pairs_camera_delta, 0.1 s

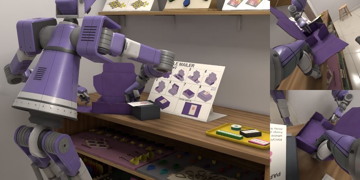R -11 89 2085, 12 98 17, -96 7 28, 4, tips 13 32 123, 24 51 124, 6 51 124, -10 43 56. L -306 89 2208, 19 97 16, -94 13 33, 26, tips 17 -18 106, 16 -76 108, 6 -43 74, -10 -40 66. Base. Camera 524, 0 -98 -19

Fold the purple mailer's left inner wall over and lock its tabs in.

R: position x=+1 y=+3 z=+1 rotation rx=-0.1 ry=+0.1 rz=+0.0 grip=-4 thumb thumb_x=+4 thumb_y=+30 thumb_z=-12 index index_x=-3 index_y=-8 index_z=-3 middle middle_x=-1 middle_y=-14 middle_z=-8 ring ring_x=+0 ring_y=+0 ring_z=+0 | L: position x=-10 y=+1 z=-22 rotation rx=-0.5 ry=-3.6 rz=-7.3 grip=+1 thumb thumb_x=+0 thumb_y=+0 thumb_z=+0 index index_x=+0 index_y=+0 index_z=+0 middle middle_x=+0 middle_y=+0 middle_z=+0 ring ring_x=+0 ring_y=+0 ring_z=+0 | base forward=+0 left=+0 turn_left=+0.0
